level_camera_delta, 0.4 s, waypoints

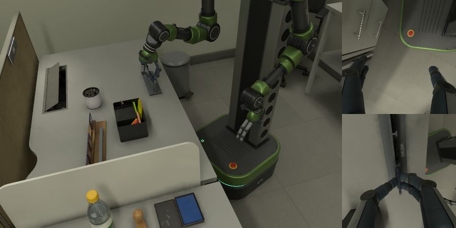R -131 815 1239, 8 100 2, 96 -8 27, 0, tips 0 -9 145, 12 9 146, -12 9 146. L 340 1044 1052, -14 98 -11, 78 17 60, 126, tips 0 75 145, 12 -74 147, -12 -74 147. Base. Camera 1649, -3 65 76, 100 5 0

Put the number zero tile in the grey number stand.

R501505499500500500499t500509496i500492496m500492497 L500500500 B500500500
